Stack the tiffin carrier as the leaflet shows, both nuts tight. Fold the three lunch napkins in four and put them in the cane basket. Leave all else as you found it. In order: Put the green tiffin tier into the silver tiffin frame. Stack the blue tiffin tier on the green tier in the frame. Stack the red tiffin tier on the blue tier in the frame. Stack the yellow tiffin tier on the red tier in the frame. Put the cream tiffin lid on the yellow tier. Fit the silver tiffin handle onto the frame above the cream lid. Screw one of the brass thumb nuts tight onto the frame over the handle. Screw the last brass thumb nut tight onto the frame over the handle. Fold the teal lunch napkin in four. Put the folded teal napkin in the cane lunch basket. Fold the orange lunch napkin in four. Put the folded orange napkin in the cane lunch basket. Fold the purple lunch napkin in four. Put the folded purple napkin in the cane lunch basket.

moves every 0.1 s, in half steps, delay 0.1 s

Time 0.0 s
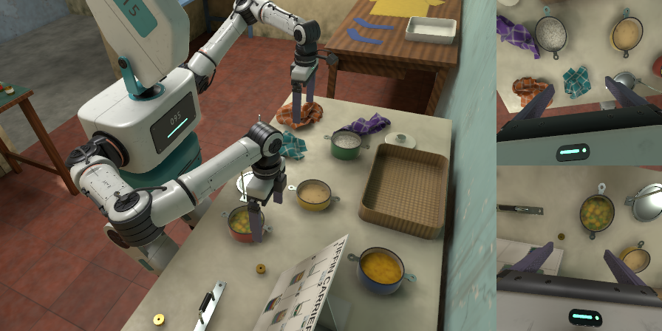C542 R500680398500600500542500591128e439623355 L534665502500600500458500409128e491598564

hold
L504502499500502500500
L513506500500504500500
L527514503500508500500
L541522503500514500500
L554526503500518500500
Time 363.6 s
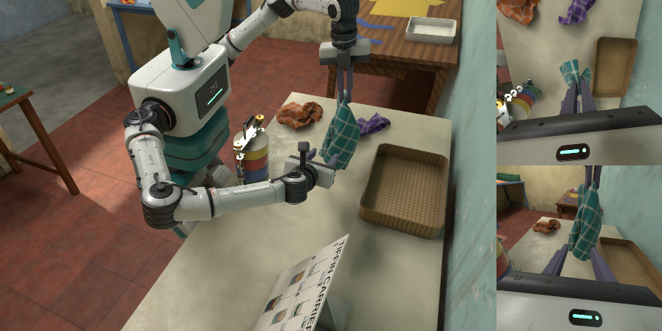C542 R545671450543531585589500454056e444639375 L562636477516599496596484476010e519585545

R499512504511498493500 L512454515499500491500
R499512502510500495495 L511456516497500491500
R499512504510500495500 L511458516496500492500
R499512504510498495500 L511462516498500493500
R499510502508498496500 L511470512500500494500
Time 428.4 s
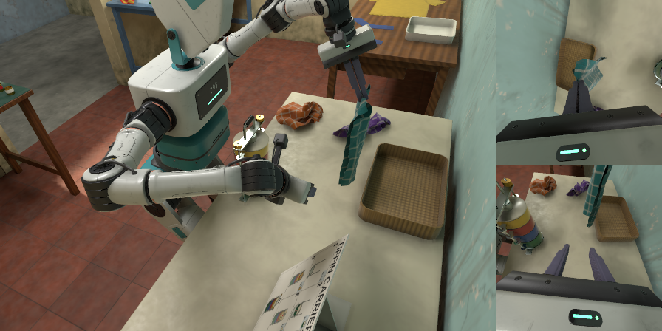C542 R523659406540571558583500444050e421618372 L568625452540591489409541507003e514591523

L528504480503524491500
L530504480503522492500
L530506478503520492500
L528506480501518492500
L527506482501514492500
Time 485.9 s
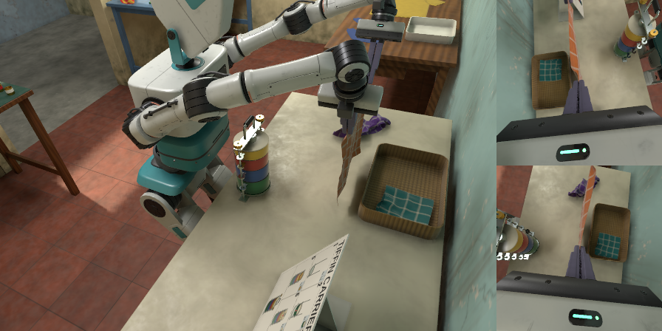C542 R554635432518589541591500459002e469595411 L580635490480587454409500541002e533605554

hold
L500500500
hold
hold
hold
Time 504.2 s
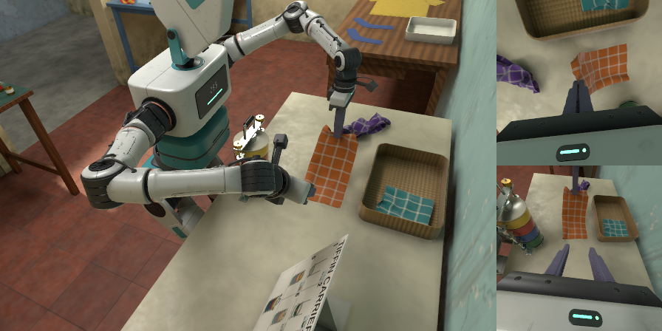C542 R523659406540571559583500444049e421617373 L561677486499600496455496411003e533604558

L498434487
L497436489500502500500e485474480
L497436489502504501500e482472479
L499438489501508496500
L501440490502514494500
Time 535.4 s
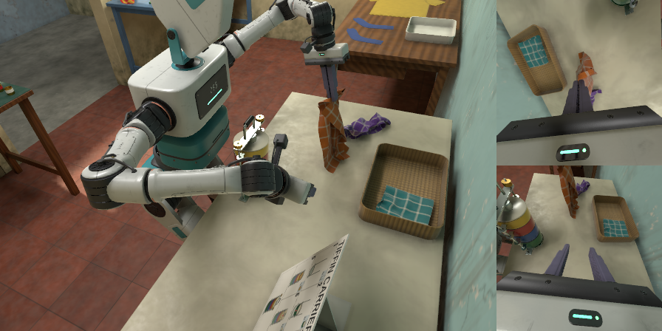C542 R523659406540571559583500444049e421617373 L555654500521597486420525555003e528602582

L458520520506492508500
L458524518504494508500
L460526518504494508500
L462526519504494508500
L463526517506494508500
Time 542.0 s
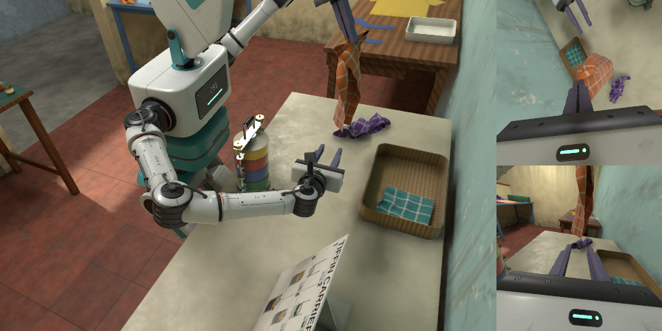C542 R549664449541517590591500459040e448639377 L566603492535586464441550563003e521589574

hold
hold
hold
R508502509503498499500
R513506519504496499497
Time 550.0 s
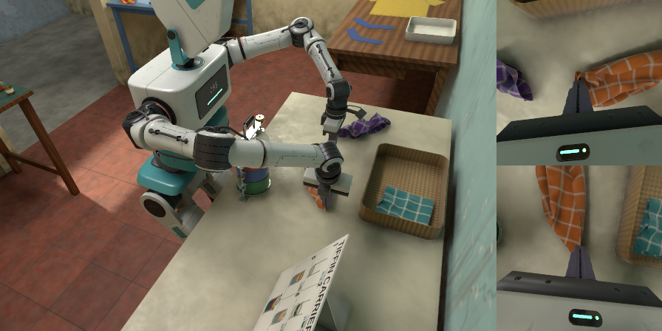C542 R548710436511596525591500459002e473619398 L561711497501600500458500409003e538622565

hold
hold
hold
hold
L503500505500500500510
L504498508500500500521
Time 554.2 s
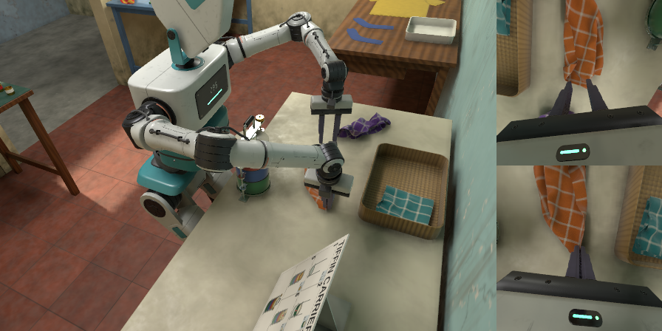C542 R548710435511596525591500459002e473619398 L554694495501600499401501517036e537618569

L480506502500536500500e499498502
L480508502500536500500
L480508502500538500500
L481510500500538500500
L481510500500536500500
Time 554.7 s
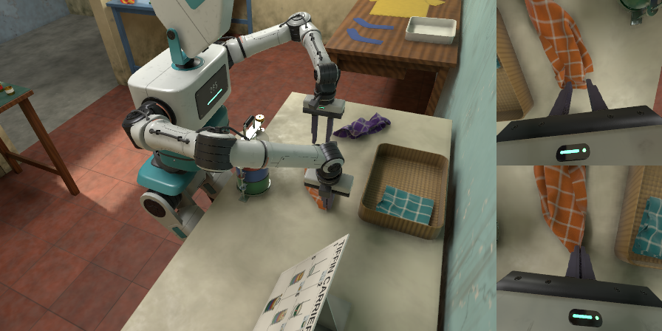C542 R548710435511596525591500459002e473619398 L549695496501600499412502548036e537619570

L480510502500536500500
L480512502500538500500
L479514499500538500500e500500500
L481514500501536498500
L481512500501536498500
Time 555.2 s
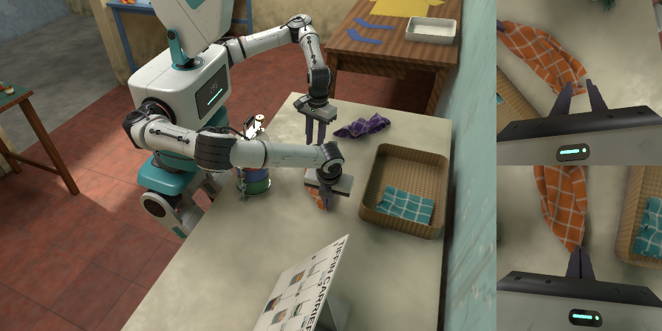C542 R548710435511596525591500459002e473619398 L544699496501600499435502576036e537620571

L483512501500532500500
L485512499500528500500
L490510499500520500500
L494506500500512500500
L497508501
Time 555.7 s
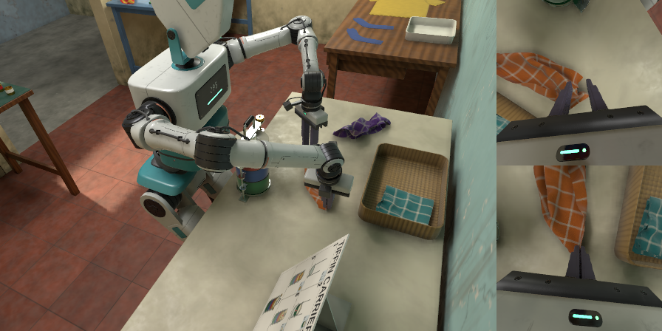C542 R548710435511596525591500459002e473619398 L540702496502600499457502590036e538622571

L500512500
L500522500
L500532500
L500534500
L500530500
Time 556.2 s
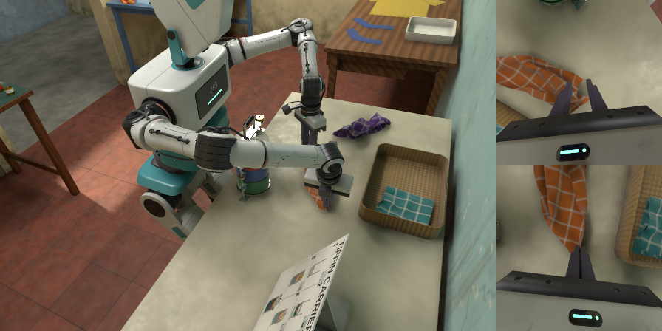C542 R548710435511596525591500459002e473619398 L540708496502600499457502590036e538625570

L500526500
L500520500500502500500
L500514500e501500498
L500512500
L500508500
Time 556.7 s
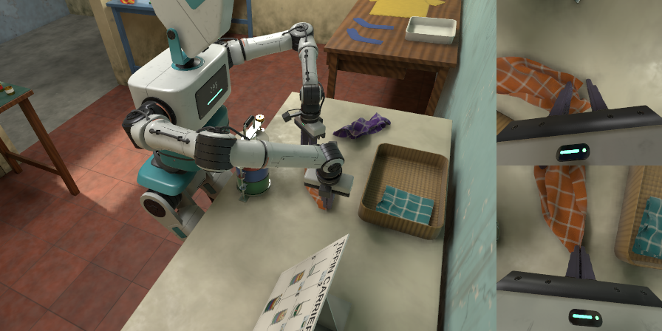C542 R548710435511596525591500459002e473619398 L540713496501600499458502591036e539627569

L500506500
hold
L499506502499500502496
L500506500
L501506498500500500491
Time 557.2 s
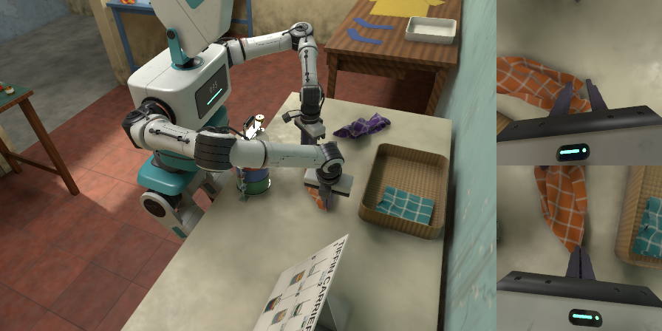C542 R548710435511596525591500459002e473619398 L540714495502600498458503591036e539627570

L501506496
L502506494500500500488
L501506496
L501506498499500502495
L501506496
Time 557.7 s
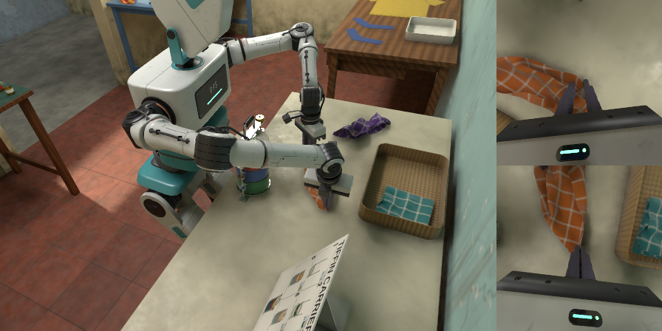C542 R548710435511596525591500459002e473619398 L541714494502600497458504591017e539627569

L501506496499498502495
L501506496
L501506496500500500494
L504506495500500500494
L503506497
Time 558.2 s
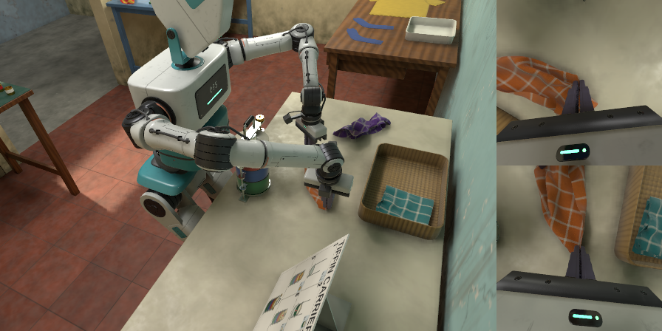C542 R548710435511596525591500459002e473619398 L541714493503600496458504590005e539628568

L501506496
L501506496
hold
hold
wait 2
R500498500499502502500 L500504500
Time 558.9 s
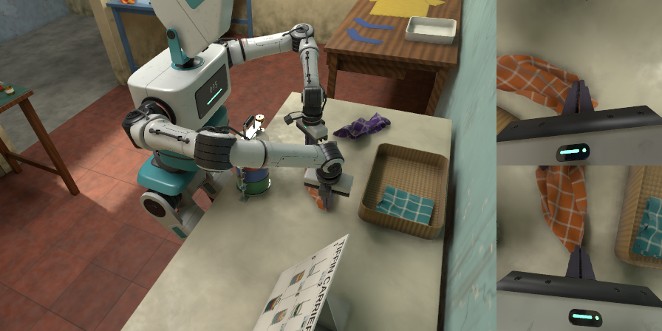C542 R548710435511596525591500459002e473619398 L542714492503600497457504590004e539628567

R500496500499504502500 L500500500499500502500
R502490501501510503500 L500494500499498502500
R500486500503514503500 L501488498499496502495
R500482500503518505500 L503480499497496503500
R500478500503522505500 L504476499497496503500
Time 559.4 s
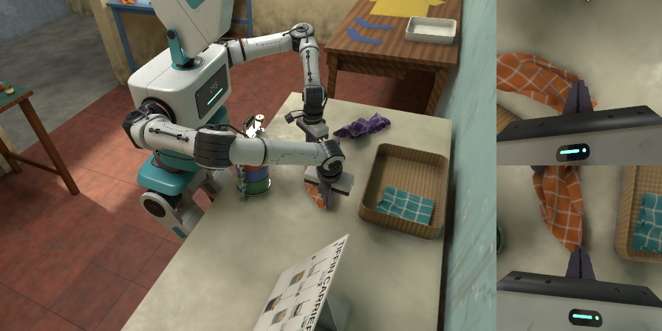C542 R548707435511596525586504450002e473617398 L542711492501600495456504589003e539627568

R502472501503526505500 L504474499497494503500
R500470500504528508500 L504470499497494503500
R500468500506530508500 L507466498496494505500
R502466501506532508500 L509466499496492505500
R503464499506532508500 L509466499496492505500e495480509
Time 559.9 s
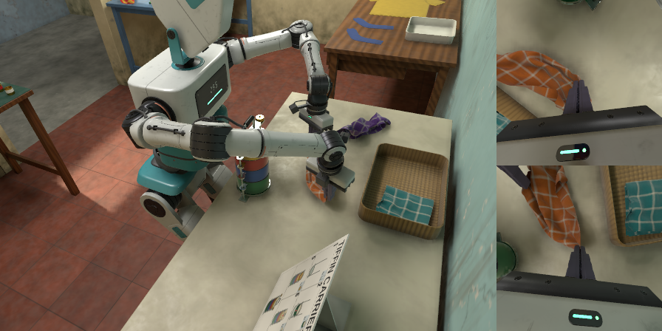C542 R548699436512596526569511428002e471612399 L543703492497600492450506586002e538625571

R502464501506532508500 L511464499496492505500e496482507
R500464500506534508500e494486500 L513462500497492503500
R502464501505534510500e494490500 L511464499497492503500
R503462499506532508500 L513464498496492505500
R504462501508532509500 L513464498496492505500
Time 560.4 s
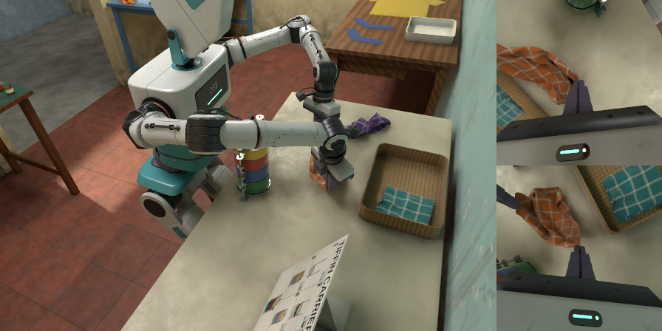C542 R549688436512595527541520411002e469608399 L547692492494599488443506582002e537621573

R502464501508534509500 L515464499496492505500
R502464501508534509500 L515464499496492505500
R503464499508532509500 L515464499496494505500
R502464501508532509500 L517464499497494503500
R502464501508532509500 L518464497497492503500
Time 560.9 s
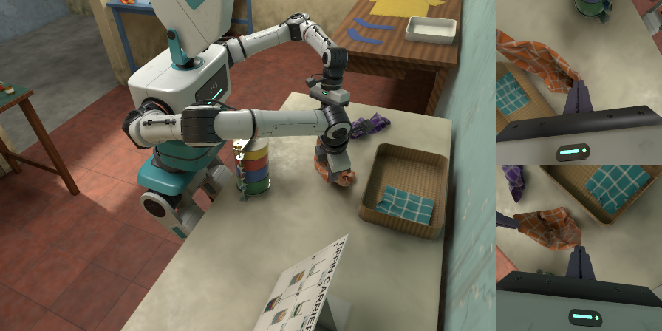C542 R549678436514594530509529405002e467603400 L551682491490598484438507578002e536619574

R502464501509532509500 L517464499496492505500
R504464499509534509500 L517466499496492505500e496486501
R504466499509534509500e496496499 L520466498495492503500
R502466501509532509500e495498496 L518466497497492503500
R503466499509532509500 L517468499496492505500
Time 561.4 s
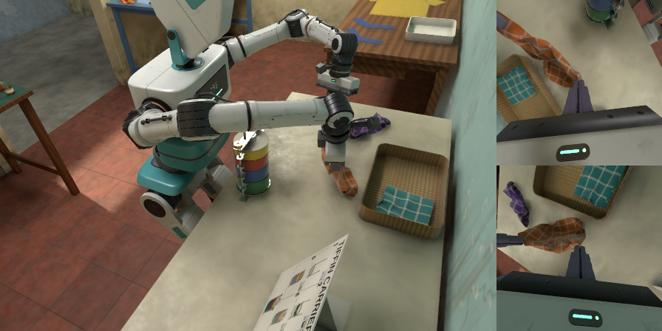C542 R550667436516593535473538411002e466601401 L556672491487597479431507572002e536616574

R504466499509532509500 L520468498496492505500
R504466501511532510500 L522466499497492503500
R504468501511532510500 L520466498497492503500
R503468499511532512500 L518468497496492505500
R503468499513532513500 L520470498494492504500
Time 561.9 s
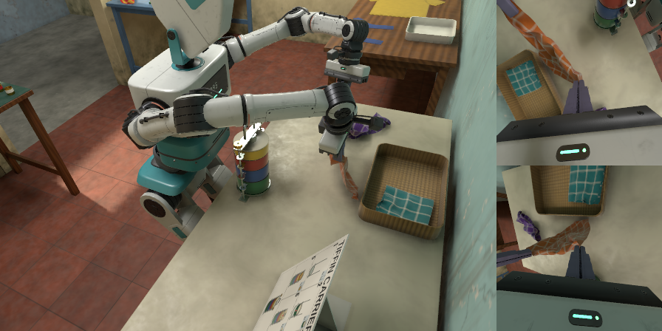C542 R551659436517591538446541427002e465598402 L561663490485596475426506567002e535614572

R504470501513530511500 L519472500494494504500
R504470499511530510500 L520472498496494505500
R504470499513530511500e497500497 L520472498497492503500
R504470499513530513500e499504496 L520472498497492503500
R503472499515532513500e499500497 L520472498496492505500
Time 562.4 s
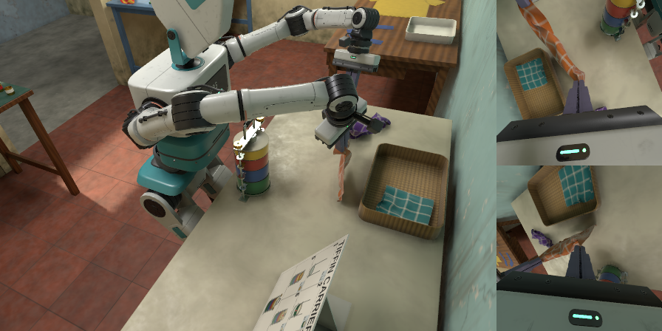C542 R552650435519588544423542451002e464597402 L567655490483594470421506561002e535613569

R504474499515532513500 L518474497496492505500
R504476499515530513500 L518476497497492503500
R504474501515528513500 L517476499497492503500
R502476501515528513500 L517476499497492503500
R504476499516530514500 L517478499496492505500
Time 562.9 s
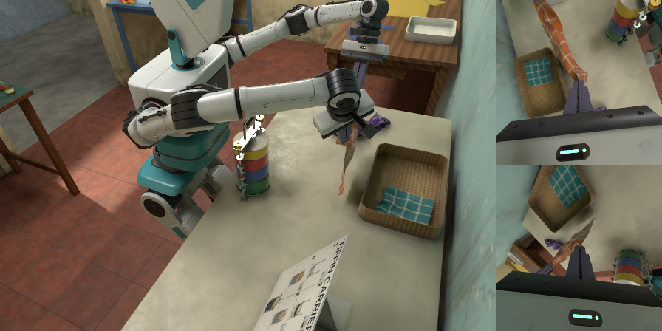C542 R553643436522584550408535482002e464596402 L572648490482592465417504555002e535611565

R505478497516530514500 L515480499494492504500
R503480499516528514500 L516482497494492504500
R503480499518528515500 L516482497496492505500
R503482499518526515500e499508491 L513484498497492503500
R504486499518526515500e499510489 L513484498497492503500
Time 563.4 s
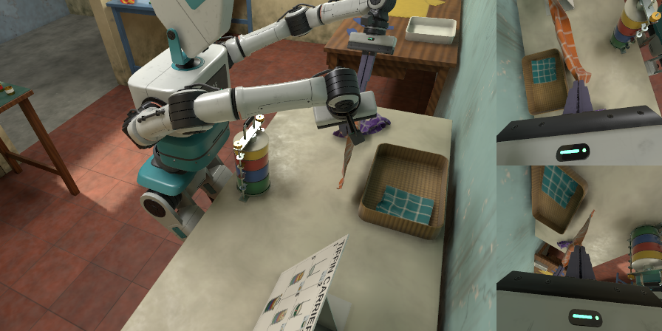C542 R554637435525578557403522513002e463596401 L576643489481589460413503548002e535610561

R504486499516524514500 L515486499497492503500
R503486499516522514500 L511488497497494503500
R503490499515520513500 L509490499497494503500
R503492499513518513500 L507492498497494503500
R502494501509514509500 L506494500
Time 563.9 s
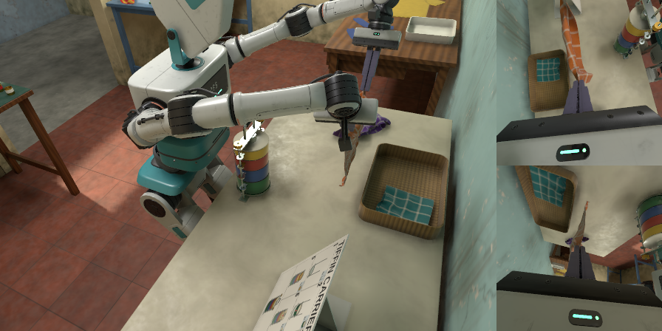C542 R555634435528573563407505536002e462597400 L579640489480587455409501542002e535609558

R500494500508510507500 L504496499499498502500
R500496500507508504500 L503498499499498502500
R500498500503504503500 L503498499499498502500
R500500500501502503500
L500500500
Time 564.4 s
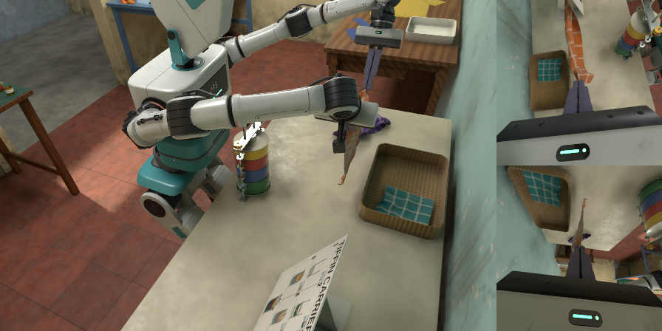C542 R555633435529571564409500541002e462598399 L580639489480587455409500541002e535609556

hold
hold
hold
hold
hold
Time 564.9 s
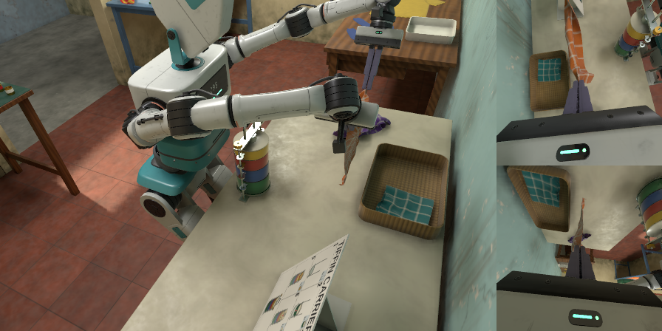C542 R555633435529571564409500541002e462598399 L580639489480587455409500541002e535609556

hold
hold
hold
hold
hold
hold
